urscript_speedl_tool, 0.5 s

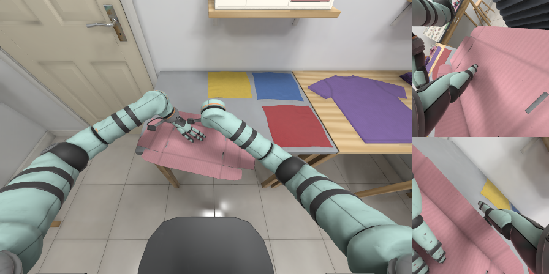R 31 489 382, 0 100 0, 21 0 98, 0, tips 54 80 67, 19 68 89, 4 71 94. L -97 517 344, -11 98 14, -97 -14 22, 24, tips 47 -87 62, 22 -119 83, 2 -128 86. Base. Head 0 45. Camera 1280, 0 84 54, 100 0 0

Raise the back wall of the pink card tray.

speedl(in_tool([-0.002, 0.020, 0.018, 0.00, 0.00, 0.00]), a=5) # right
rq_move(255) # right
set_thumb([0.000, 0.000, 0.000]) # right
set_index([0.003, -0.001, -0.002]) # right
set_middle([0.000, 0.000, 0.000]) # right
speedl(in_tool([-0.003, 0.004, -0.027, 0.00, 0.00, 0.00]), a=5) # left
rq_move(201) # left
set_thumb([0.000, 0.000, 0.000]) # left
set_index([-0.001, 0.001, 0.003]) # left
set_middle([0.000, 0.000, 0.000]) # left
set_base([0.000, 0.000, 0.000])
set_head([0.00, 0.00])
